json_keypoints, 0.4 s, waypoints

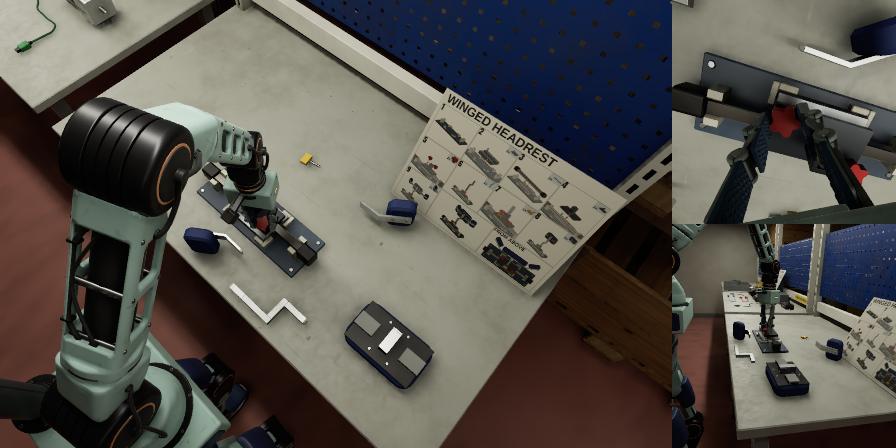R 424 177 933, -1 0 -100, -54 84 1, 34. Base. Camera 210 -247 1830, 33 30 -90, 68 -73 0
{"arm": {"points": [425.1, 176.3, 1053.0, 438.2, 154.1, 932.8, 409.0, 199.0, 933.2]}, "base": [0.0, 0.0, 0.000]}

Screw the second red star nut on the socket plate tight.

{"arm": {"points": [425.6, 177.7, 1053.0, 445.5, 153.4, 932.9, 404.6, 202.2, 933.1]}, "base": [0.2, 0.2, 0.000]}
